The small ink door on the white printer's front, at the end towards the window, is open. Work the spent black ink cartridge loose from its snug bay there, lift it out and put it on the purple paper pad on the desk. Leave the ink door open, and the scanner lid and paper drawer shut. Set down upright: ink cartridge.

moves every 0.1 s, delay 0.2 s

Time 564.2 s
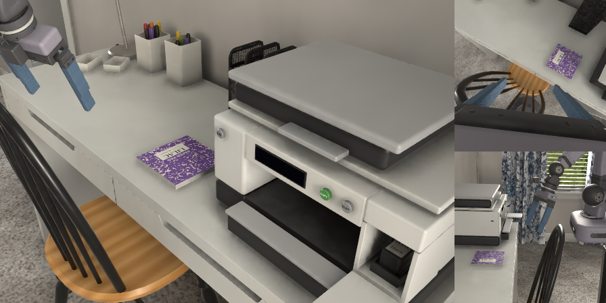C532 R416598459512591539591506459128e379492373

hold
R504500498
R511500496500501500492
R521500491501502500500
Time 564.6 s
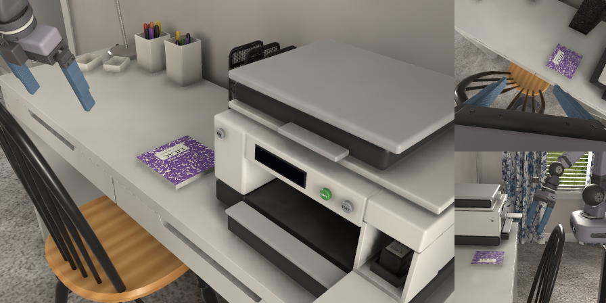C532 R416598459512591539591506459128e379492373

R531499486502503500486
R539500481502503500500
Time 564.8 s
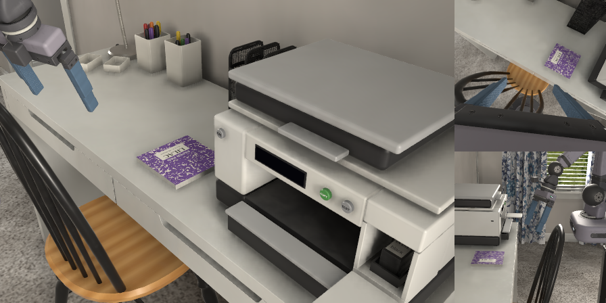C532 R419598457512591539591506458120e379492373

R545501477502504499491
R547502474503504498500
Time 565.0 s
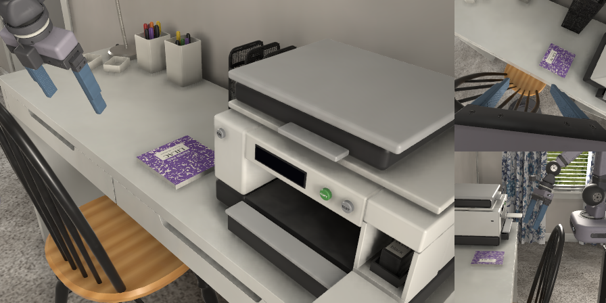C532 R426598454512590541590507456112e378492374

R547503472504504498493
R546504470504504498500
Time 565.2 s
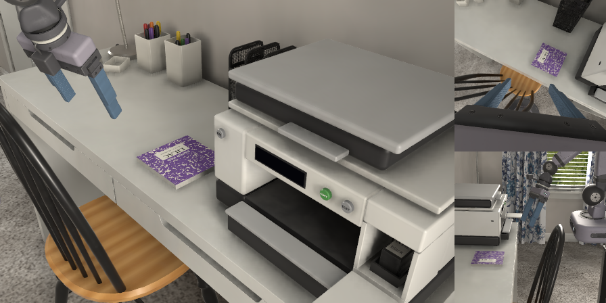C532 R436598449514590542588508454103e378492377

R546505469504504497492
R545506467504505496500
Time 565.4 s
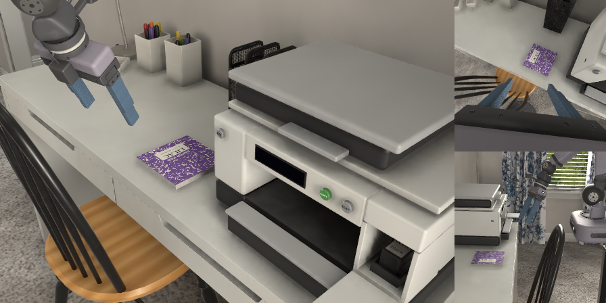C532 R446599443516588545587509452096e380491381

R543507466504505496492
R543507466505504496500
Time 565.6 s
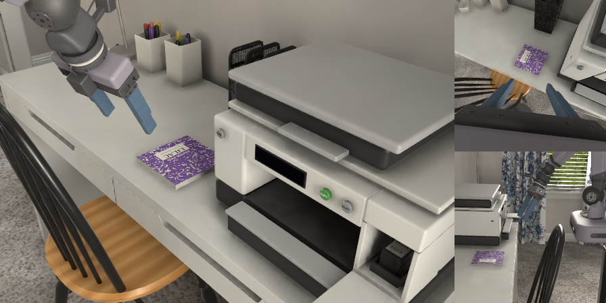C532 R456600436519586547586509449088e384491384

R542508466505504496492
R541508465505504495500
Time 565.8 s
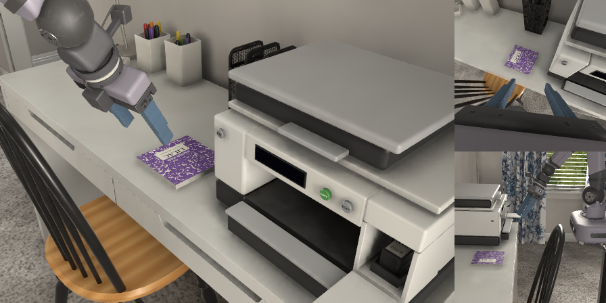C532 R465601429523584550584509447080e390491385

R541509464506504494492
R541510464506504494500
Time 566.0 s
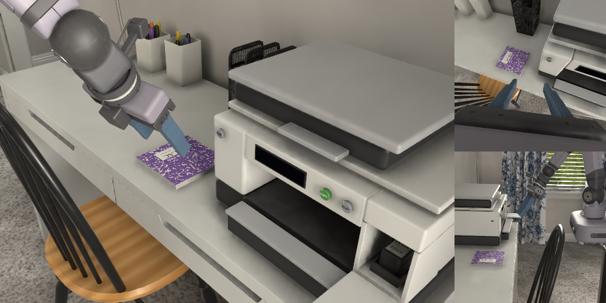C532 R474603421526581553583509445072e398492384

R541510465506505494493
R540510465507505493500
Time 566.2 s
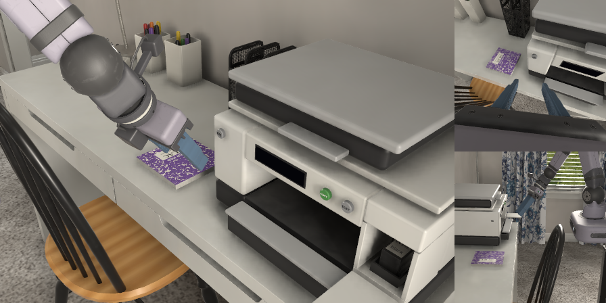C532 R483605414531577556582508443064e407494382

R540510465507505492492
R541511465507505492500
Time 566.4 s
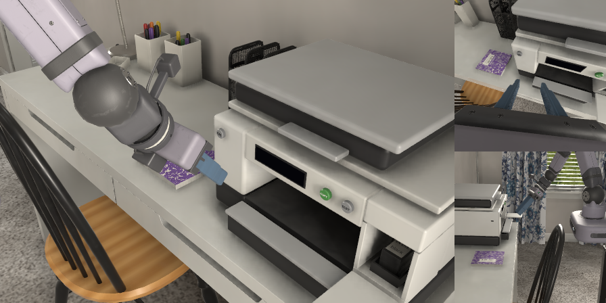C532 R492607406536573558580508440057e415497378

R542511466508505492490
R542511466508505491500
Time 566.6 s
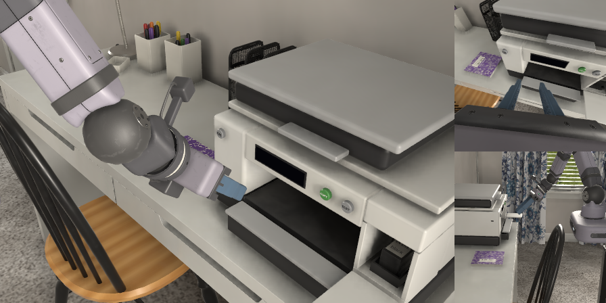C532 R501609399542567561578507438049e422502372

R543511466508505490500
R544510468508506490500
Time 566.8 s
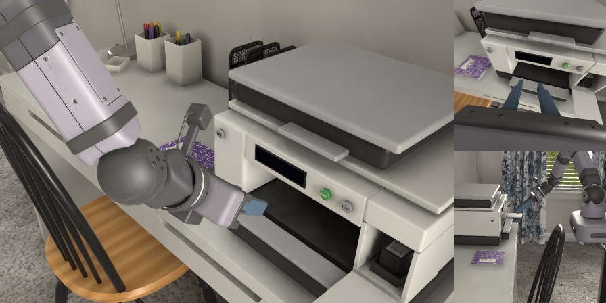C532 R510612391548561563577506436039e429508366

R546509469508506490500
R546508470507506489500
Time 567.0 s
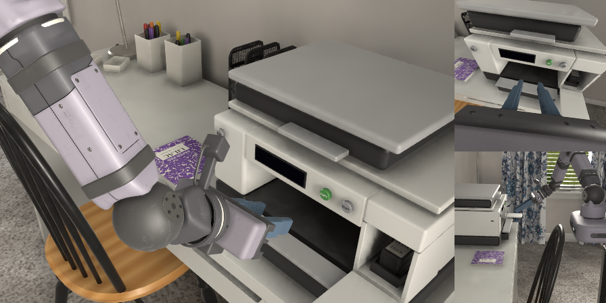C532 R519614384554553565575505434039e435516360

R545507472507506489500
R541506476507506490500
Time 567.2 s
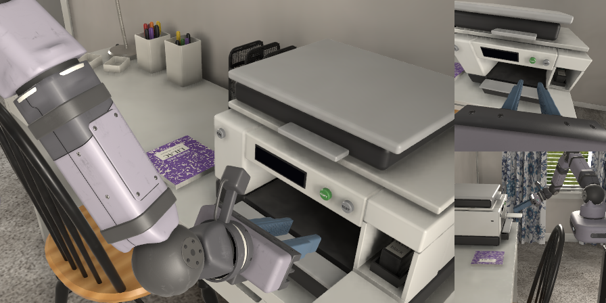C532 R529616378560545566573504431039e440524355

R536504480506505491500
R527503485505504493500
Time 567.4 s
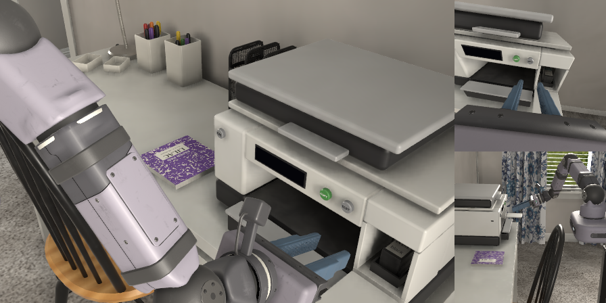C532 R538618372566537566570502429039e444534351

R519502490503503495500
R511501495502502497500
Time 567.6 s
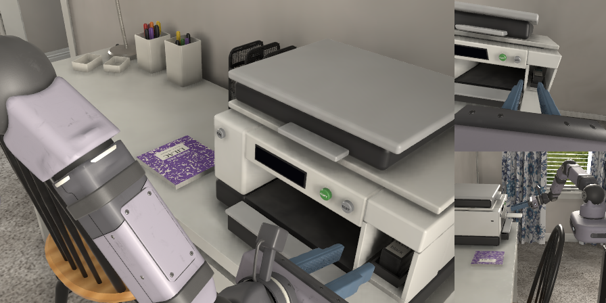C532 R545619368570530565568501427039e447543349

hold
hold
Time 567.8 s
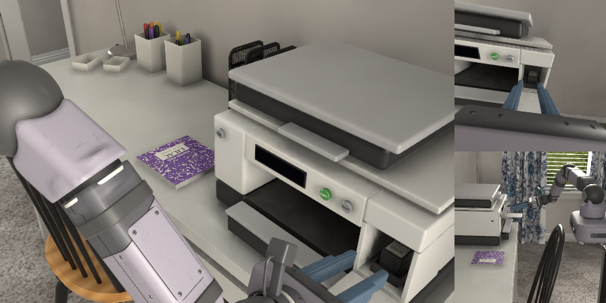C532 R549619366572526564567500426039e448549348

hold
hold
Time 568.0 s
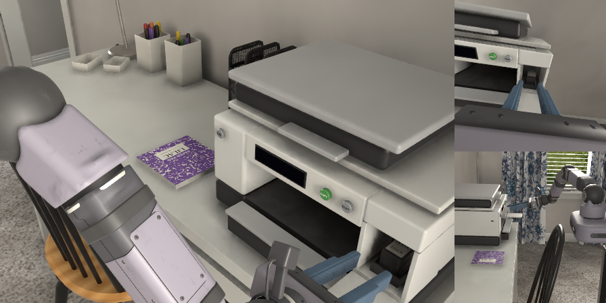C532 R549619366572526564567500425039e448550348

R505502504
R511504508499500500500
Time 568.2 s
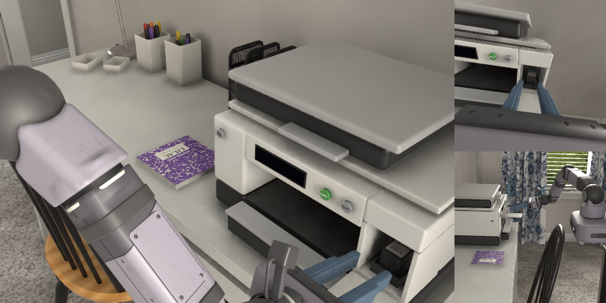C532 R549619366572526564566500425039e448550348

R516507512499500501500
R518506513499501501500
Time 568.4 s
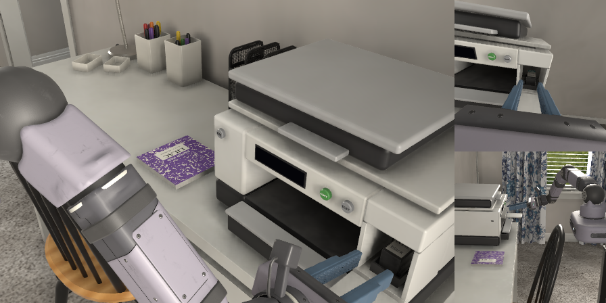C532 R551620367572526564566500425039e449550348

R516506513
R514503512
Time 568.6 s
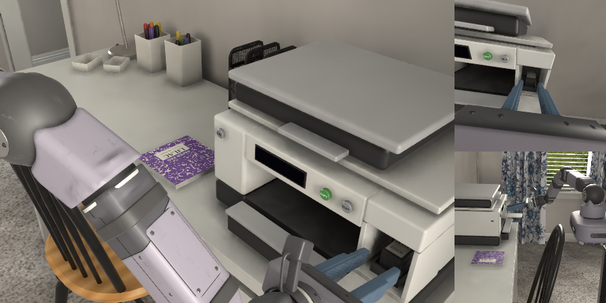C532 R554621370572527564566500425039e450553350

R512502510
R511501508500500500496
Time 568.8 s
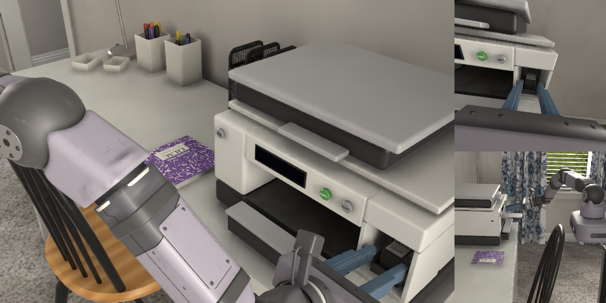C532 R557622372572527563566500425039e452555352

R510501508
R510501509
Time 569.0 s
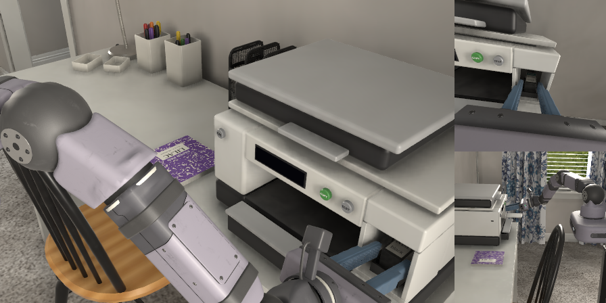C532 R560622375572527564566500425039e453557354

R512500510
R513501511
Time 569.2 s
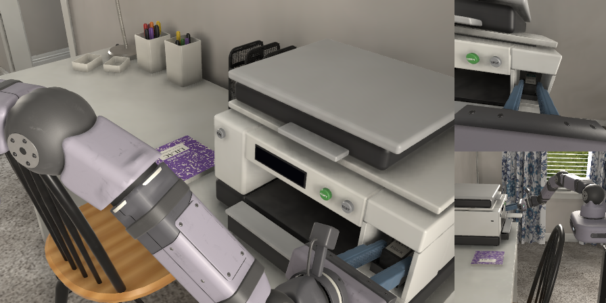C532 R562623376572527564566500425035e453559355

R513501511
R510501509
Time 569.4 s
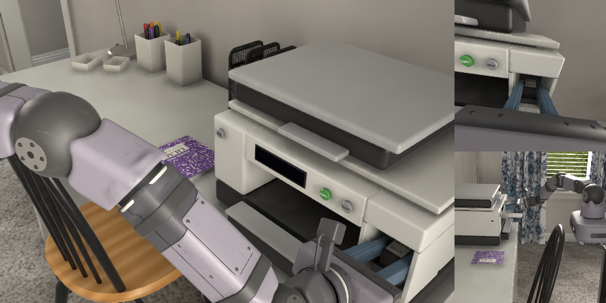C532 R565623379572527564566500425035e454561356

R506500504
hold
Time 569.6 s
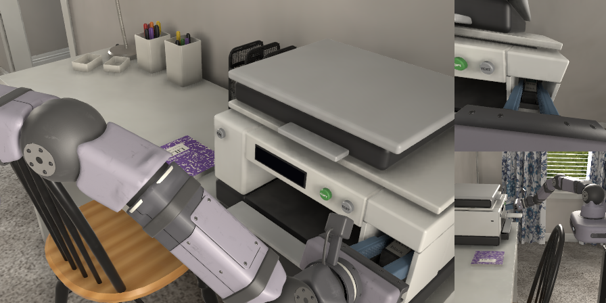C532 R567623381572527564566500425035e455563358

R500500500
hold
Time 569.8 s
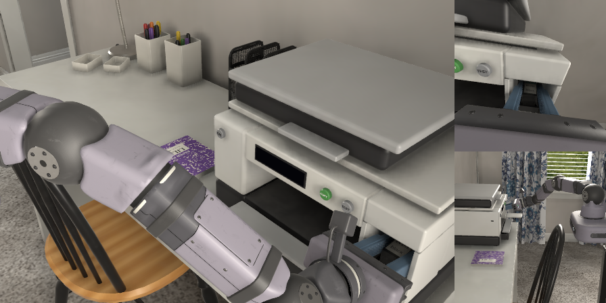C532 R568623382572527564566500425035e455565359

R500499500500500500465
R500500500
hold
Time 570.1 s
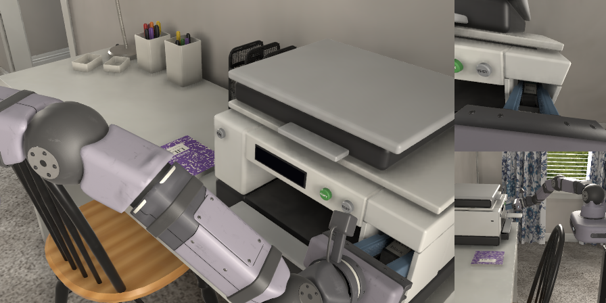C532 R568623382572527564566500425035e455565359

hold
hold
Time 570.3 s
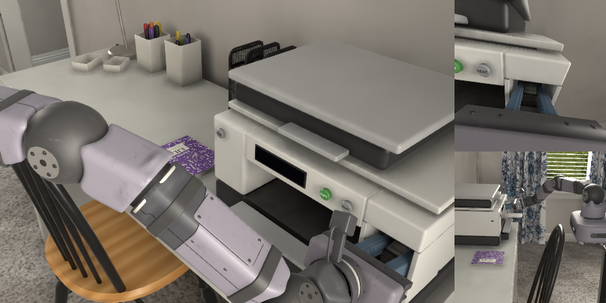C532 R568623382572527564566500425031e455565359

R500497500
R500494500
R500491500
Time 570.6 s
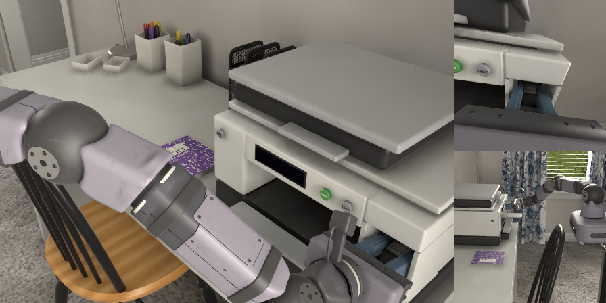C532 R568623382572527564566500425031e455565359

R500491500
R500491500
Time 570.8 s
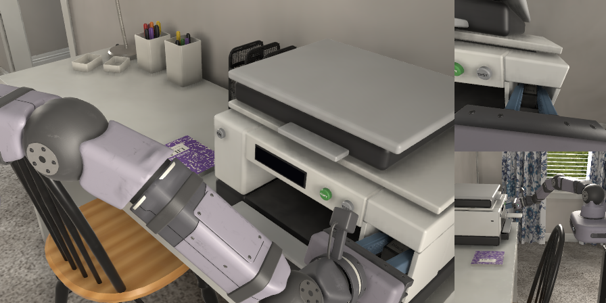C532 R568621382572527564566500425031e455563359

R499492499
R494494495
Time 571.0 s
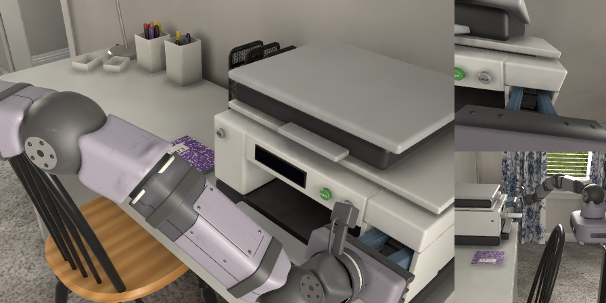C532 R568619382572527563566500425031e455562359

R489496490
R482498485
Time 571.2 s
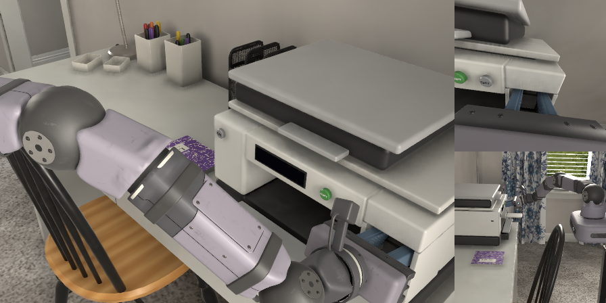C532 R568618381572527564566500425031e455560359

R478498481
R475498479
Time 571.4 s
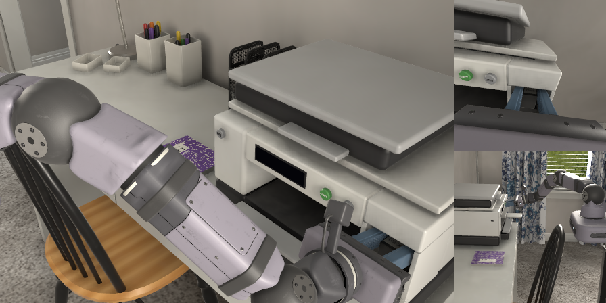C532 R566617380572527563566500425031e454557357

R474499478
R475499478
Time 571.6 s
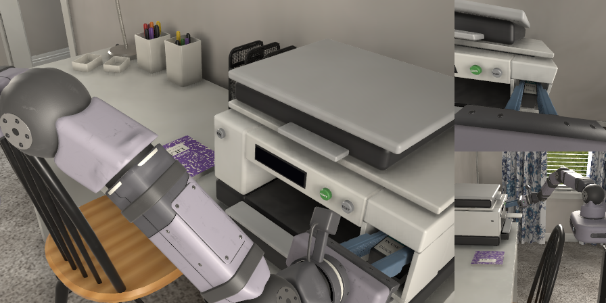C532 R560617374573527563566500425031e453553355

R477499480
R482499485
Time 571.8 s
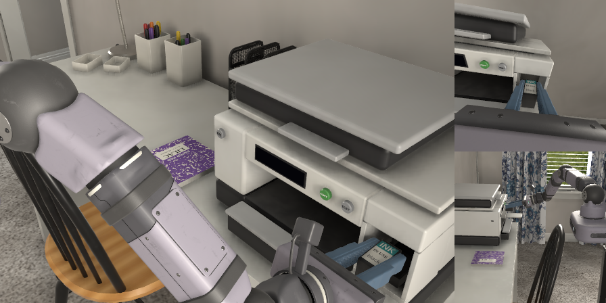C532 R555617370573527563566500425031e450550352

R487500490
R493500495
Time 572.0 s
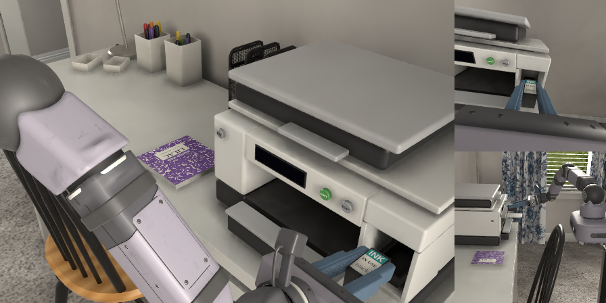C532 R551617366572527563566500425031e448548349

hold
hold
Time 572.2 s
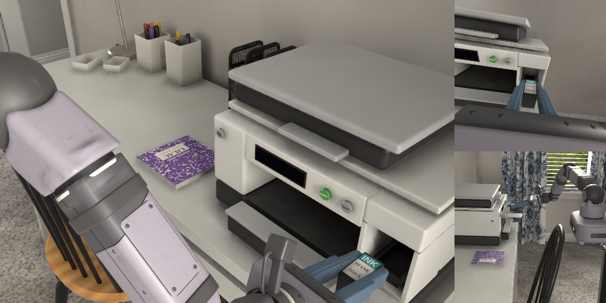C532 R548617364572527563566500425031e447546348

hold
R494500505500499500500
R486500511
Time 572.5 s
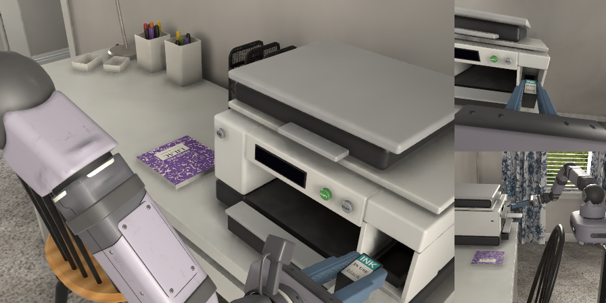C532 R547616363572527564566500425031e447546347

R476500519500497499500
R468499526500496500500
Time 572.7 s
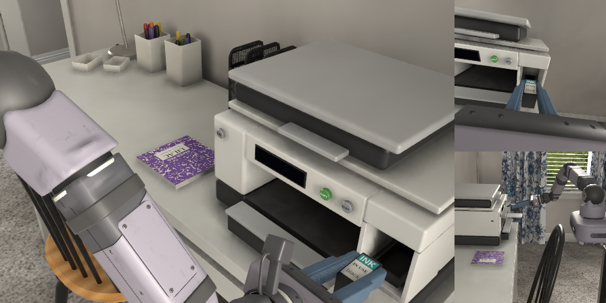C532 R547617364572527564566500425031e447545347

R463498533500495500500
R460497538500494500500
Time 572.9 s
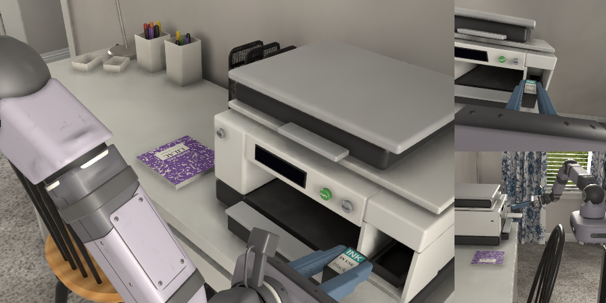C532 R542616368571527565567499426031e446542348

R460497540500494500500
R460498541500493500500
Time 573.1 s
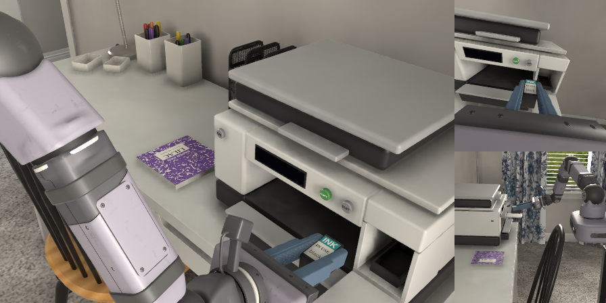C532 R534616374569527567570499428031e444536350

R460497542500493500500
R460497542501494500500
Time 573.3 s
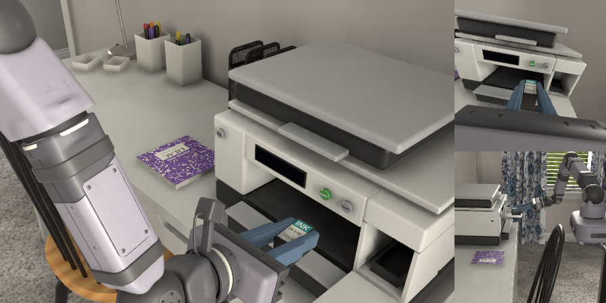C532 R525616383567527569572499431031e443531352

R461497542501494500500
R461497541500494500500
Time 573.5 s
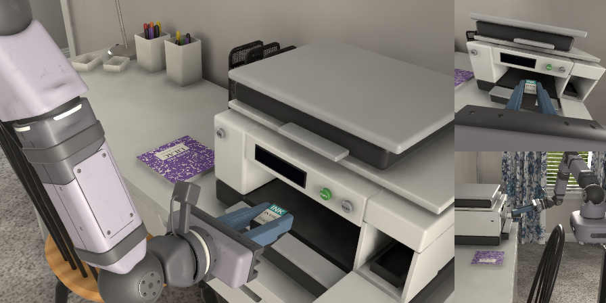C532 R517615392564527572575499434031e442527355

R461497541500493501500
R461497542500494500500
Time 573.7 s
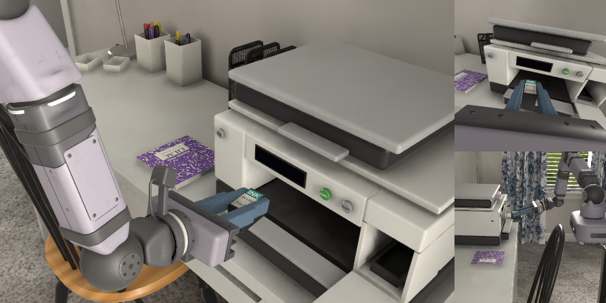C532 R508614400561527575578499437031e441524358

R463499543500494500500
R466501544501494500500
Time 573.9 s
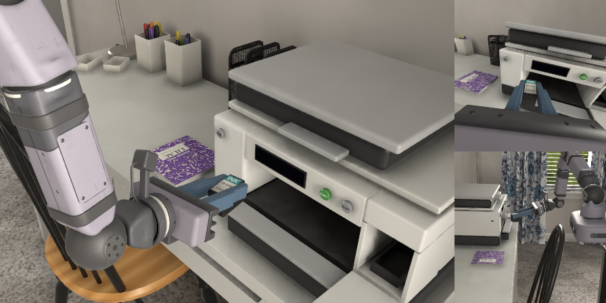C532 R499614409557527577580499441031e440521362

R471504545501495500500
R475507547500495500500
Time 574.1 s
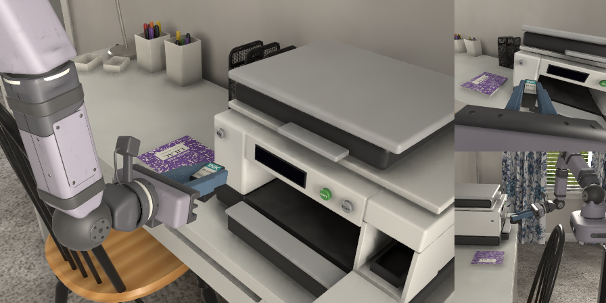C532 R491614418554528579583499444031e440519366

R479510549500495500500
R484513548500496500500
